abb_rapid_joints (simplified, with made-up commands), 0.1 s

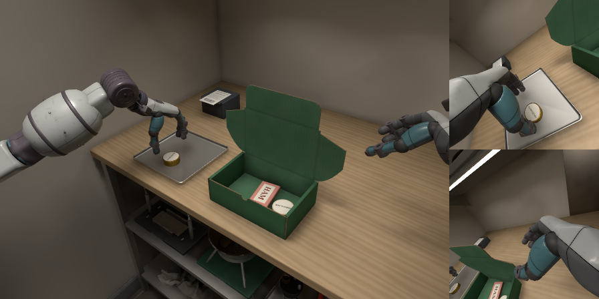R joints 74 51 -47 85 95 -45 37, 860 -238 255, 4 81 -58, 100 -4 1, 62, tips 21 17 153, 30 99 155, 6 99 155. L joints 53 45 -25 98 41 -76 21, 783 360 89, 0 0 -100, -100 5 0, 88, tips 21 -3 153, 30 -112 155, 5 -112 155. Torso joints 513. Base. Camera 188 -345 660, 64 52 -56, 60 -80 -5
T_ROB_R: MoveAbsJ [74.3,51.3,-47.2,85.2,94.7,-44.6,36.7], v10, fine, tool0;
T_ROB_R: g_MoveTo 62.1;
T_ROB_R: Set_thumb [21.4,16.7,153.4];
T_ROB_R: Set_index [29.6,99.0,154.7];
T_ROB_R: Set_middle [5.9,99.4,154.5];
T_ROB_L: MoveAbsJ [53.3,44.7,-25.2,97.7,41.2,-75.9,21.3], v10, fine, tool0;
T_ROB_L: g_MoveTo 88.3;
T_ROB_L: Set_thumb [21.3,-3.5,153.2];
T_ROB_L: Set_index [30.0,-112.2,154.5];
T_ROB_L: Set_middle [5.3,-112.1,154.7];
Set_torso [513.3];
Set_base [0.0,0.0,0.0];

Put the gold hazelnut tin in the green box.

T_ROB_R: g_MoveTo 62.0;
T_ROB_R: Set_thumb [21.6,17.0,153.4];
T_ROB_R: Set_index [29.7,99.5,154.7];
T_ROB_R: Set_middle [5.9,99.5,154.5];
T_ROB_L: MoveAbsJ [52.2,44.4,-25.4,97.0,40.5,-74.3,21.1], v50, fine, tool0;
T_ROB_L: g_MoveTo 80.4;
T_ROB_L: Set_thumb [21.3,-8.5,153.2];
T_ROB_L: Set_index [30.0,-107.7,154.5];
T_ROB_L: Set_middle [5.3,-108.1,154.7];
Set_base [-0.1,0.0,0.0];
